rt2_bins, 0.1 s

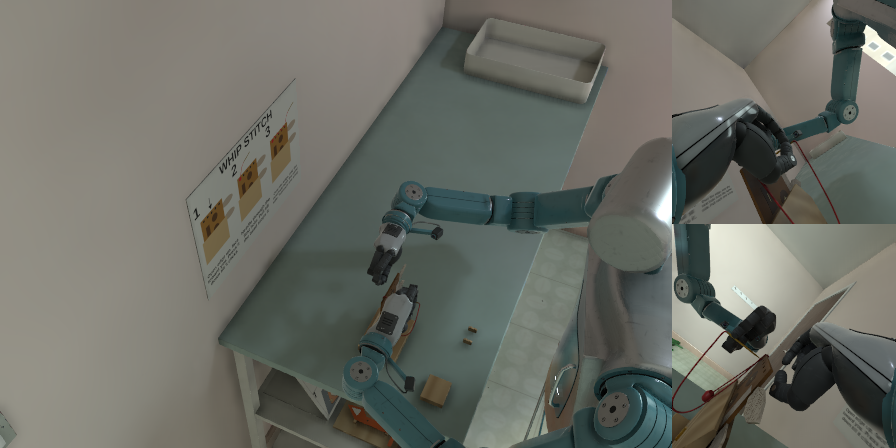R 527 -82 179, 12 73 -67, 11 67 74, 4, tips 17 33 106, 18 61 108, 7 43 74. L 448 -74 172, -20 -85 -49, 5 49 -87, 0, tips 19 -39 106, 19 -51 108, 7 -45 63. Base. Camera 351 828 1339, 19 -66 -72, -96 -27 0

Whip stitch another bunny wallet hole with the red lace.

0 128 129 128 127 130 131 244 128 128 128 128 128 128 128 128 128 130 128 128 128 128 128 254 128 128 128 128 128 128 128 128 128 128 128 128
